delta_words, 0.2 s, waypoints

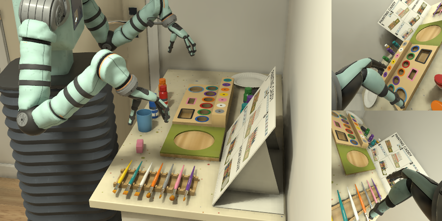R -70 570 1112, 0 100 1, 98 0 21, 81, tips 13 -10 103, 18 89 104, 3 90 105. L 41 565 1683, 1 100 1, -88 0 47, 81, tips 13 10 103, 18 -89 104, 3 -89 105. Base. Camera 780, -2 44 90, 100 3 0

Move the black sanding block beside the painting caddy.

R right 3 up 3 away 9 tipnear 1t500500500i500500500 L right 3 down 3 away 9 tipnear 1 B519539482
